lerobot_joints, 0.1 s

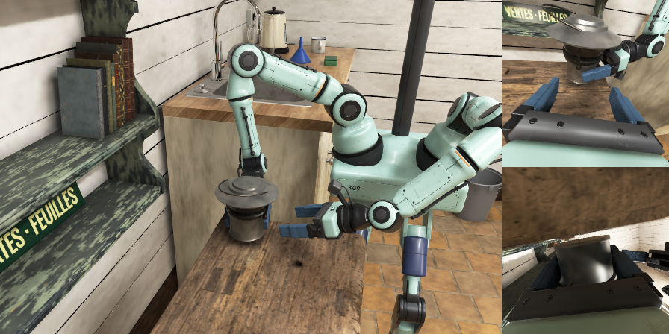R joints 68 38 12 132 -68 -69 -14, 305 -371 793, 95 17 -26, -18 98 0, 86. L joints -7 64 24 94 62 33 33, 315 -251 821, -17 -93 -32, -98 20 -5, 94. Torso joints 291. Camera 1204 -116 1401, -87 -24 -44, -27 96 1
{"right_j1.pos": 68.1, "right_j2.pos": 37.5, "right_j3.pos": 11.6, "right_j4.pos": 131.5, "right_j5.pos": -68.5, "right_j6.pos": -69.0, "right_j7.pos": -13.6, "right_grip.pos": 92, "left_j1.pos": -6.6, "left_j2.pos": 64.4, "left_j3.pos": 23.5, "left_j4.pos": 93.7, "left_j5.pos": 61.8, "left_j6.pos": 32.9, "left_j7.pos": 33.1, "left_grip.pos": 100, "t1.pos": 291.0}

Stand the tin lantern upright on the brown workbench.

{"right_j1.pos": 68.1, "right_j2.pos": 37.9, "right_j3.pos": 11.5, "right_j4.pos": 131.5, "right_j5.pos": -68.5, "right_j6.pos": -69.2, "right_j7.pos": -13.9, "right_grip.pos": 81, "left_j1.pos": -3.3, "left_j2.pos": 69.9, "left_j3.pos": 27.7, "left_j4.pos": 92.8, "left_j5.pos": 67.1, "left_j6.pos": 30.3, "left_j7.pos": 27.7, "left_grip.pos": 100, "t1.pos": 291.1}
